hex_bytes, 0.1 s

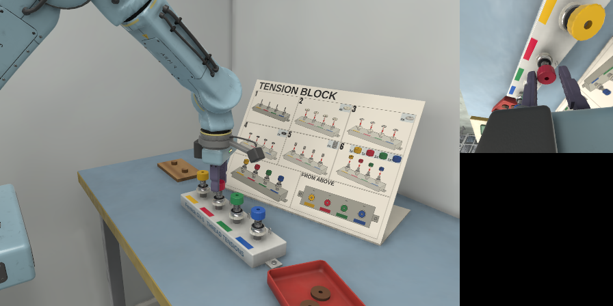R -27 333 732, -1 100 0, 33 0 95, 33. Camera 427, 0 34 94, 100 0 0

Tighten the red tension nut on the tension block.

7FA80780380E8027F5FFF
